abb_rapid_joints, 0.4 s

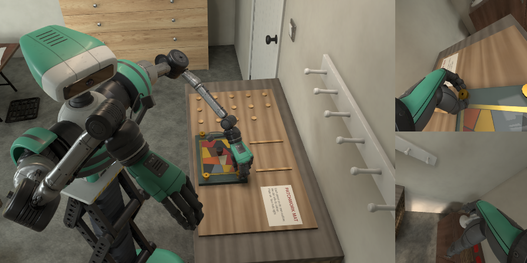R joints 120 43 -66 65 -103 106 -161, 507 -305 691, 0 0 -100, 100 0 0, 96, tips 15 -12 123, 21 106 124, 4 106 125, -13 107 122, -28 104 102. L joints 3 79 -37 98 100 -23 -39, 392 377 62, 3 -2 -100, -83 55 -3, 25, tips 15 -26 124, 24 -66 126, 6 -66 125, -10 -40 66, -22 -39 59. Torso joints 441. Base. Camera 797 -716 1319, -36 66 -66, 89 45 -4
T_ROB_R: MoveAbsJ [120.4,42.6,-65.7,65.0,-103.3,105.7,-160.6], vmax, fine, tool0;
T_ROB_R: g_MoveTo 96.0;
T_ROB_R: Set_thumb [14.9,-12.1,123.1];
T_ROB_R: Set_index [21.1,105.7,124.2];
T_ROB_R: Set_middle [3.9,106.3,125.3];
T_ROB_R: Set_ring [-12.5,106.7,121.6];
T_ROB_R: Set_little [-28.1,104.4,102.2];
T_ROB_L: MoveAbsJ [3.0,78.9,-37.4,97.7,99.9,-23.2,-39.2], vmax, fine, tool0;
T_ROB_L: g_MoveTo 25.2;
T_ROB_L: Set_thumb [15.2,-25.8,124.3];
T_ROB_L: Set_index [24.1,-65.6,125.7];
T_ROB_L: Set_middle [5.9,-66.4,125.3];
T_ROB_L: Set_ring [-9.9,-40.2,66.0];
T_ROB_L: Set_little [-21.6,-39.2,59.3];
Set_torso [440.8];
Set_base [0.0,0.0,0.0];

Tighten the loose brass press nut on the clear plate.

T_ROB_R: MoveAbsJ [120.4,42.6,-65.7,65.0,-103.3,105.7,-160.5], vmax, fine, tool0;
T_ROB_L: MoveAbsJ [4.8,73.6,-33.1,90.5,110.8,-38.3,-64.3], vmax, fine, tool0;
T_ROB_L: g_MoveTo 7.6;
T_ROB_L: Set_thumb [15.4,-33.3,123.6];
T_ROB_L: Set_index [23.3,-59.8,124.9];
T_ROB_L: Set_middle [5.9,-62.1,124.7];
T_ROB_L: Set_ring [-9.9,-40.2,65.7];
T_ROB_L: Set_little [-21.4,-39.2,59.4];
Set_base [0.1,-0.1,0.0];
